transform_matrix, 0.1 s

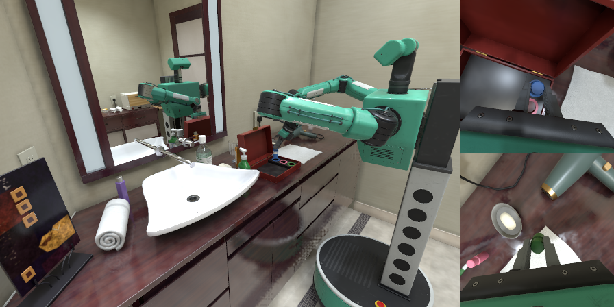R 644 -192 156, 21 -17 -96, -65 -76 -1, 23. L 559 118 110, 47 6 -88, 11 -99 -1, 24. Base. Camera -49 1236 569, 61 -70 -37, -77 -64 -4
right matrix: 0.728 -0.655 0.205 0.644 -0.632 -0.756 -0.169 -0.192 0.266 -0.007 -0.964 0.156; gripper: 0.023
left matrix: 0.875 0.109 0.471 0.559 0.093 -0.994 0.058 0.118 0.475 -0.007 -0.880 0.110; gripper: 0.024
base: 0.000 0.000 0.000

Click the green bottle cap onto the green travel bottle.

right matrix: 0.739 -0.641 0.207 0.630 -0.619 -0.767 -0.166 -0.148 0.265 -0.006 -0.964 0.138; gripper: 0.000
left matrix: 0.875 0.109 0.471 0.559 0.093 -0.994 0.057 0.119 0.475 -0.007 -0.880 0.110; gripper: 0.000
